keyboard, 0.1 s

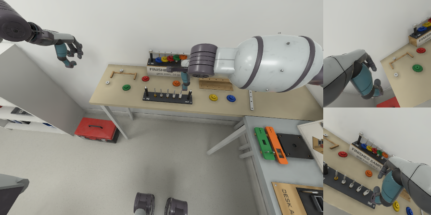R 114 452 438, 0 100 3, 9 -3 100, 17, tips 24 32 133, 25 85 135, 9 54 92. L -408 371 502, -1 100 1, -10 1 -100, 18, tips 24 -31 133, 26 -85 136, 9 -54 93. Base. Camera 577, 0 84 54, 100 0 0

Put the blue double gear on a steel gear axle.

R> d22 f7 s1
